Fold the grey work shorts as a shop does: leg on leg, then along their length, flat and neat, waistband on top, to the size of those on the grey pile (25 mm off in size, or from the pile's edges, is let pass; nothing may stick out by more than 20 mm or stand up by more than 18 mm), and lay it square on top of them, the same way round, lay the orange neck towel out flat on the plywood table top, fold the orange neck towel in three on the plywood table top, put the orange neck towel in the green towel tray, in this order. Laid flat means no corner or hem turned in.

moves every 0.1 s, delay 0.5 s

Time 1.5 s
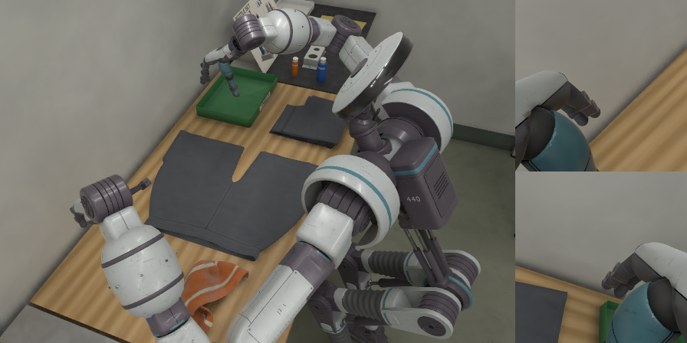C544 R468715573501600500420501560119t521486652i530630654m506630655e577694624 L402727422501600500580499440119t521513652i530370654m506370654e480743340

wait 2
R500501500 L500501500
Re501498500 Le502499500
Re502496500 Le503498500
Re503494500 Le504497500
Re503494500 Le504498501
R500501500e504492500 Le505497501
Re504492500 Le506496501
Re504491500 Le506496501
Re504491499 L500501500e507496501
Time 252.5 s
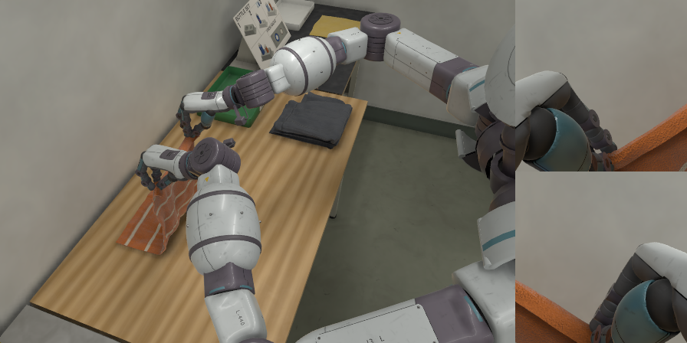C544 R452705496463592508410462520000t518547653i526558653m506562654e592659553 L436705444465592514586538466000t521454654i533438655m506439653e503685315

R525527493500500496500 L525527492498499497500e508512491
R524526493500500496500 L525526492498500497500e508512492
R525529493499500496500 L525528492498500496500e508513491
R524528494499500497500 L524527492499500497500e508513491
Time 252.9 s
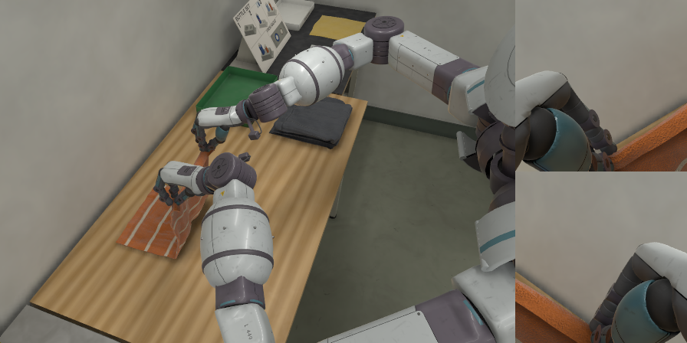C544 R464718492468594507408467521000t518547653i526558653m506562654e597664555 L448718441469594512588533466000t521454654i533438655m506439653e506692310

R524527494499500497500 L523526493499500497500e508512492
R523528493500500497500 L523528492498500497500e508513493
R522527493500500497500 L522528492498500497500e508512493
R522528494499500496500 L522528493499500497500
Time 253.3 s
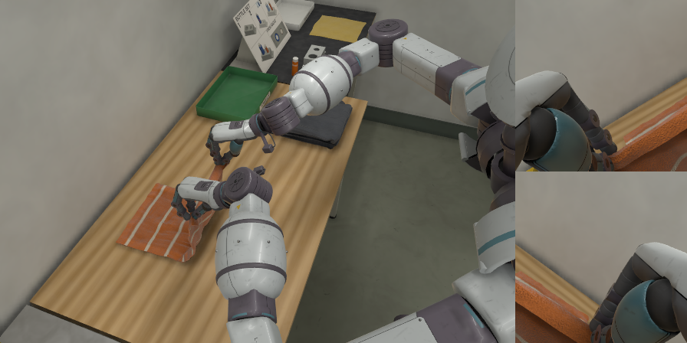C544 R473727489471596507407471521000t518547653i526558653m506562654e600666556 L457727438472596510589530466000t521454654i533438655m506439653e509696308

R522527495499500496500 L521527494499500497500
R522527494 L521527493499500497500
R521526494500500497500e504507500 L521526493498500497500
R520525494499500497500e503506500 L521524493498500497500e507508494
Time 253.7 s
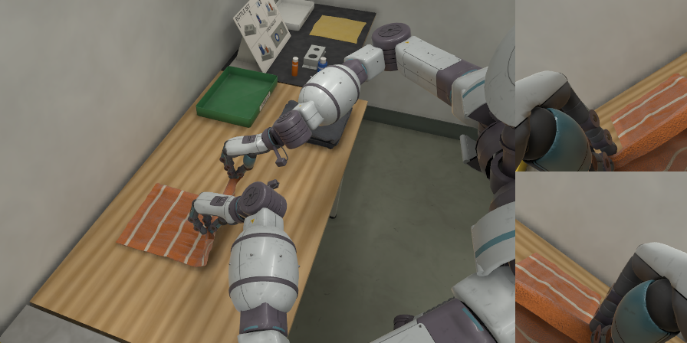C544 R483739486475597505406474522000t518547653i526558653m506562654e604670557 L467738435476597509590525466000t521454654i533438655m506439653e512701305

R519524494499500497500 L520522494499500497500
R520523495500500497500 L519521494499500497500
R520521495500500497500 L519522494
R519519495 L519519493499500498500
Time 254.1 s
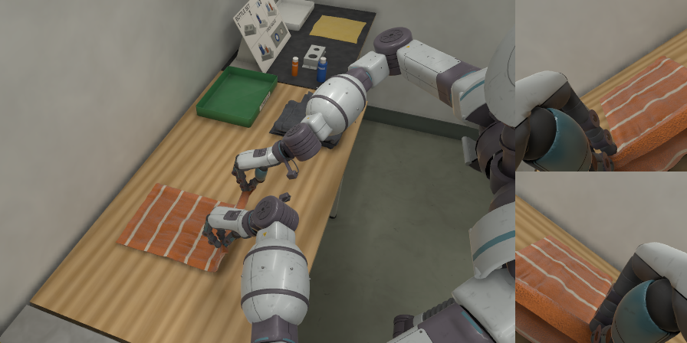C544 R492750484479598504405479522000t518547653i526558653m506562654e607674557 L476750432480598508591522465000t521454654i533438655m506439653e516707302

R519517494499500498500 L519517493499500498500e507506494
R519516494499500497500 L518515494499500498500
R518514495 L517514494499500498500
R518514496500500498500 L518513494499500497500
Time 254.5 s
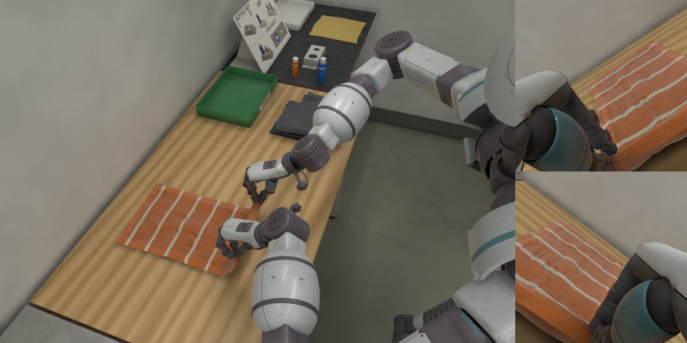C544 R502761481484599504404483522000t518547653i526558653m506562654e610678557 L486760429484599506592517465000t521454654i533438655m506439653e520712300

R517511496500500498500e503502500 L517510495
R517510496500500498500e502500500 L517509495499500498500
R517509495500500498500 L516509494
R516508495500500498500 L515507494499500499500
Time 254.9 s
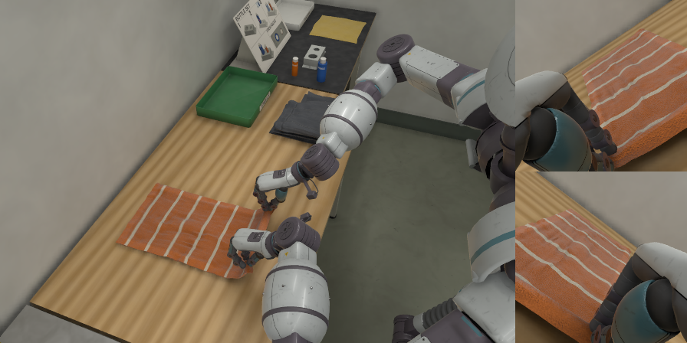C544 R509766478486599502404486522000t518547653i526558653m506562654e612680557 L493766427486599505592515465000t521454654i533438655m506439653e523714298

R515507496 L515506495499500499500e503501496
R514506496500500499500 L514506495e502501497
R512505497500500499500 L512504496499500499500
R511505497500500498500 L512505496
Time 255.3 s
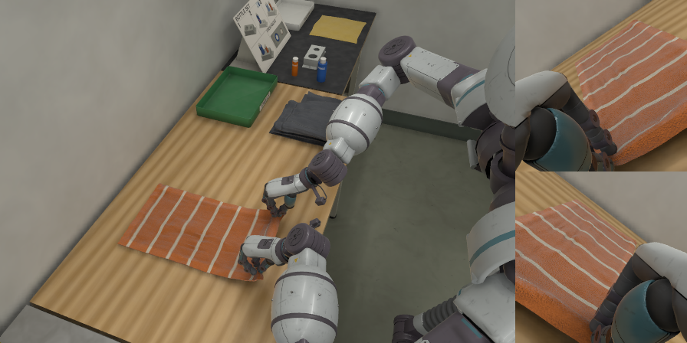C544 R517772476489599502403488522000t518547653i526558653m506562654e614681557 L501772425490599504593511465000t521454654i533438655m506439653e526718296

R510503498 L509503497500501499500
R509503498 L508503496
L505502497499500499500
hold
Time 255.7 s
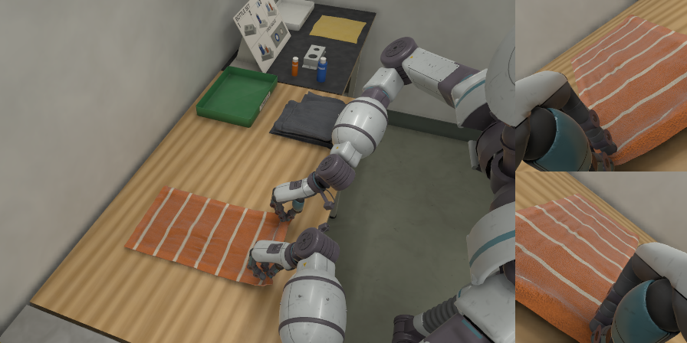C544 R523774474490600502403490522000t518547653i526558653m506562654e616682557 L507774423490599503593510465000t521454654i533438655m506439653e528719295

hold
L498500500500500500500
R500500500
hold
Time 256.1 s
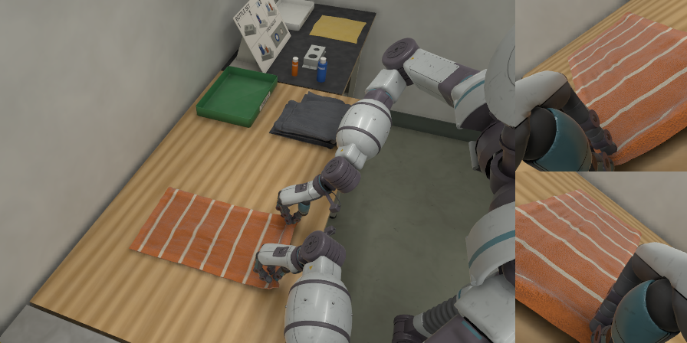C544 R527776473492600502403491522000t518547653i526558653m506562654e618683557 L511776421492600503593509464000t521454654i533438655m506439653e529720294

R500500500500500499500 Lt503474490
R500500501t505512496i503497499m500502499 L501500499t502486494i497506497m500496500
R501500501t503488500i503517502m500521501 L502500499t501509499i497484501m500481501
R503500500t504476501i501533502m500528502 L503500498t500526500i500469500m500468502
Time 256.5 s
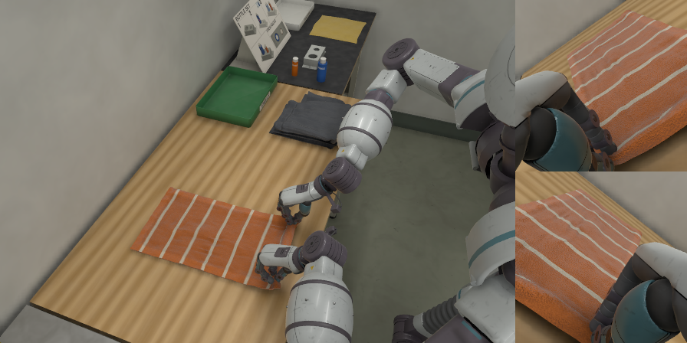C544 R528776473492600502403491522000t518547653i526558653m506562654e618683557 L511776421492600503593508464000t521454654i533438655m506439653e529720294

R504500499t503473501i501535500m500527500 L504499499t502529500i498468499m500475500
R504500499m500516499 L504499499t500519500m500483500
R503500499m500508499 L503500499t500506500i498493500m500493500
R503500499 L503500499i500499500
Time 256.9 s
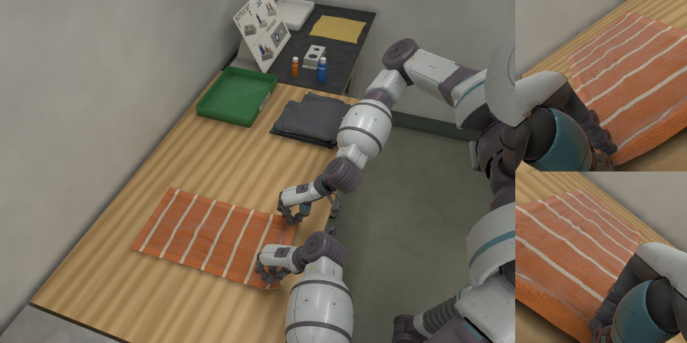C544 R528776473493600502403492522000t518548652i528560654m506563654e618683557 L512776421492600503593508464000t520454653i532436655m506436653e529721294

R503500499 L503500499
hold
hold
hold
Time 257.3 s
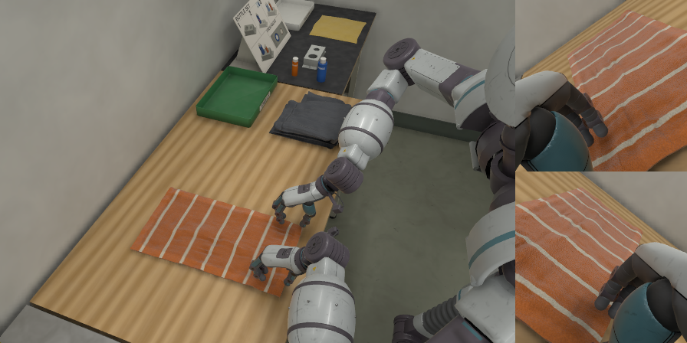C544 R530776473493600502403492522053t522521653i530595655m506594654e619683557 L513776420492600503593508464056t521481653i530404654m506405654e530721293

R499493500 L500494500
R499486500 L499486500e494493501
R498479501 L498479501e492490501
R498478501 L497477501e492490502
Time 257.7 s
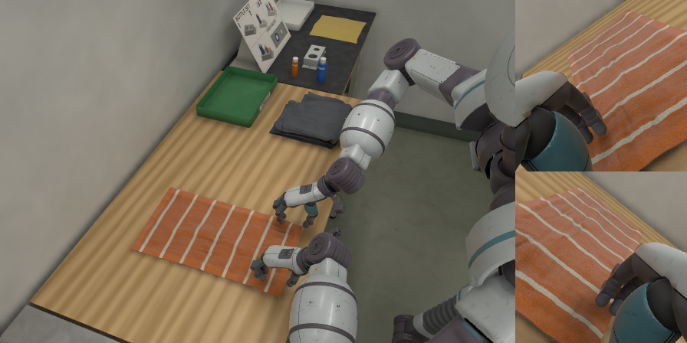C544 R531776472493600502403492522056t522520653i530596654m506596654e619683558 L514776420492600503593508464057t521481654i530404654m506404655e530721293

R495475502 L495475502500501500500e491490502
R494475503 L493475502e490489502
R490475505 L489475502500502499500
R487475506500499500500e498486502 L486475503500502500500
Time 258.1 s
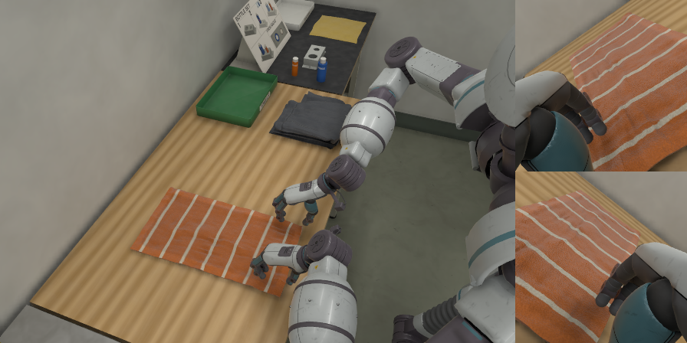C544 R530772472492600502403492522056t522520653i530596654m506596654e619682558 L514772420492600503593508464057t521481654i530404654m506404655e529720293

R485478506e496486502 L483478503500502500500
R484480507 L482481503500502500500
R485484507 L483485503500502500500
R487488506 L486487503
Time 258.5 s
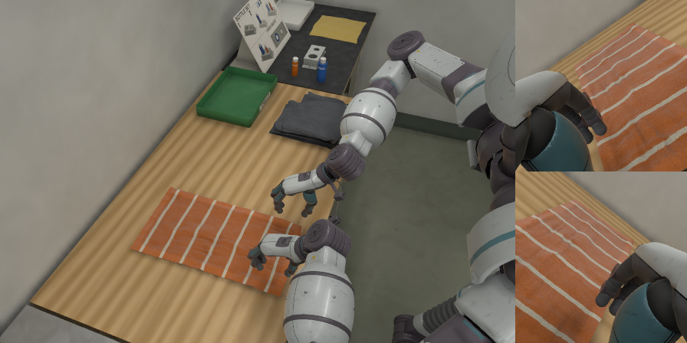C544 R527761474492600502403492522056t522520653i530596654m506596654e621676559 L511761421493600503593508463057t521481654i530404654m506404655e525714294

R492493504 L492493501500501500500
hold
hold
hold
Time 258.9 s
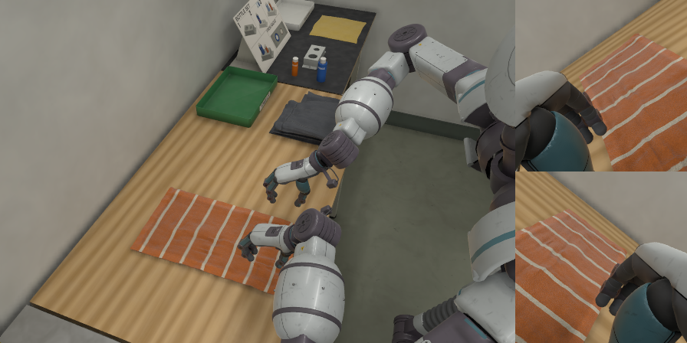C544 R522753476493600502403492521056t522520653i530596654m506596654e619672560 L505753422493600503592508461057t521481654i530404654m506404655e522710294

hold
R503503498t500503500i500499500m500498500 L503502499t500497500i500501500m500502500
R507505497t500505500i500495500m500495500 L506505498t500494500i500505500m500505500
R511507495 L510508496500499500500m500505500
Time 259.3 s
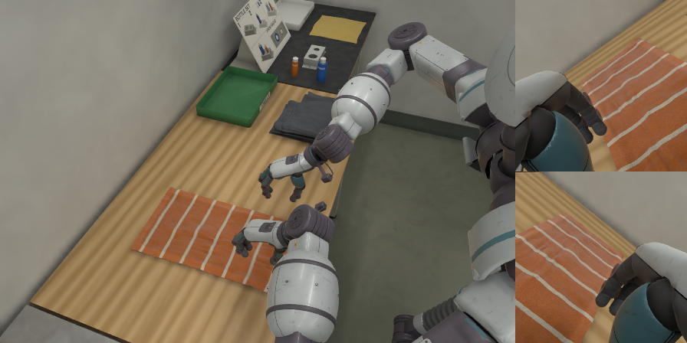C544 R519751478493600502403492521056t522520653i530596654m506596654e619671560 L502751423493600503591508459057t521481654i530404654m506404655e520708294

R513508494500501500500t499500500i500500501m501500500 L513509494t500499500i500501500m500501500
R515511493500502500500t500505500i500498500m500499500 L515510493500499500500t500494499i500503500m500502500e505505495
R516512493t499500500i500498500 L516511493500499500500t500499500i500501500m500501500e505505495
R516512493500502500500t500502500i500496500 L516512493t500497500i500502500m500502500e507506496
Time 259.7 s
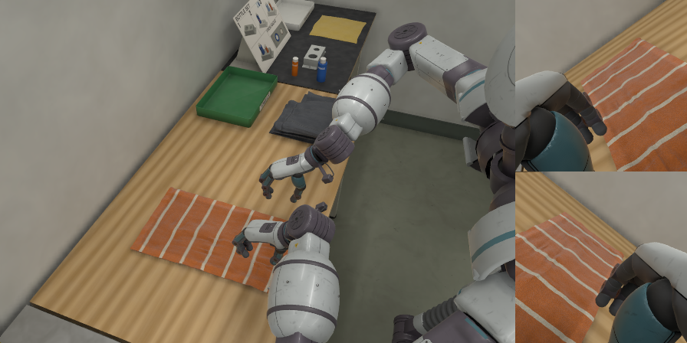C544 R520752477493600502403492521053t522521653i530596654m506595654e619671560 L503751422493600503591508459054t521479654i530404654m506405655e521708294

R516512493t500499500i500499500 L516512494500499500500t500502500m500501500e508507496
R516511493500501500500 L515512494m500499500
R515510493500501500500 L514510494m500499500
R512508495 L511508495500499500500i500499500
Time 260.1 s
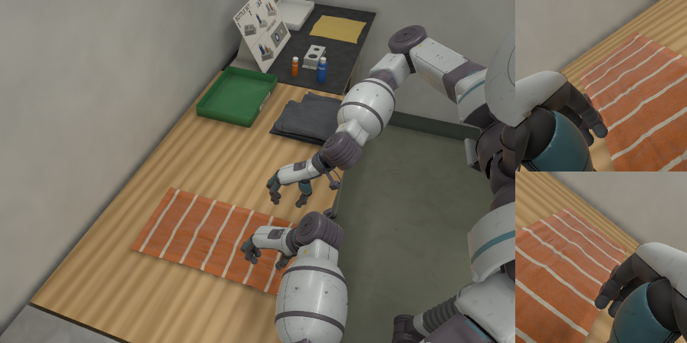C544 R526756474492600502403492523045t521526653i530592655m506592654e620674560 L509756419492600503592508461043t521473653i530409654m506409655e523711292

R509507496500501500500 L509507496
R505504498 L505504498
hold
hold
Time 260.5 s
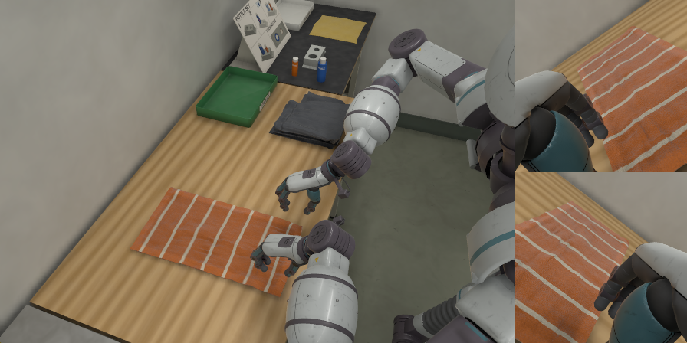C544 R532760472492600502403492524045t521525653i530590655m506591654e621676560 L514760417492600503592508462045t521475653i530410654m506409655e526713290

hold
R498508498 L499508501
R497516497e491506497 L498516503
R496523496 L497523504
